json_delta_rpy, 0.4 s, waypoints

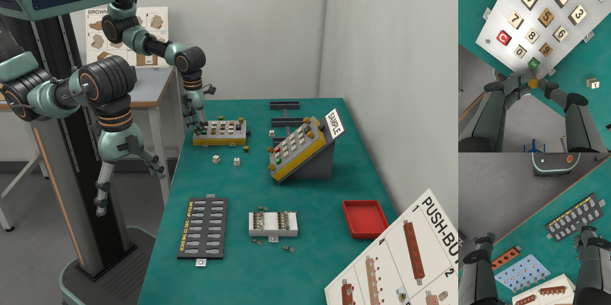R 476 -204 202, 0 0 -100, 0 100 0, 126, tips 0 -75 146, 12 74 147, -12 74 147. L 240 250 58, 0 0 -100, 96 -29 0, 8, tips 0 13 145, 12 -11 147, -12 -12 146. Base. Camera 1030 -571 679, -53 66 -54, 80 61 -4

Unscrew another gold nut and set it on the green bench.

{"right": {"position": {"x": 0.0, "y": 0.1, "z": 0.1}, "rotation": {"roll": 0.0, "pitch": -0.1, "yaw": 0.0}}, "left": {"position": {"x": 2.1, "y": -0.3, "z": 10.4}, "rotation": {"roll": 0.0, "pitch": 0.1, "yaw": -2.6}, "grip": 0.00, "thumb": {"thumb_x": 0.0, "thumb_y": -6.2, "thumb_z": -2.2}, "index": {"index_x": 0.0, "index_y": 5.1, "index_z": -1.9}, "middle": {"middle_x": 0.0, "middle_y": 6.1, "middle_z": -2.2}}, "base": {"forward": -0.2, "left": 0.1, "turn_left": 0.0}}
